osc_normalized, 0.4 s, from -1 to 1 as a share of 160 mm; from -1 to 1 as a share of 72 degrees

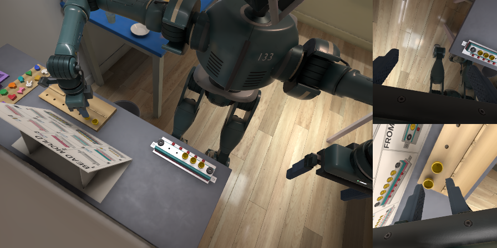R 339 -440 97, 0 1 -100, -86 -52 0, 35. L 416 242 359, 0 1 -100, 0 -100 -1, 110. Base. Camera 635 -37 773, -50 -6 -86, -34 93 13

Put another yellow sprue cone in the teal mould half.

[-0.004, -0.055, -0.083, 0.000, 0.000, 0.000, 0.36, 0.000, 0.000, 0.000, 0.000, 0.000, 0.000, -1.00, 0.000, 0.000, 0.000]
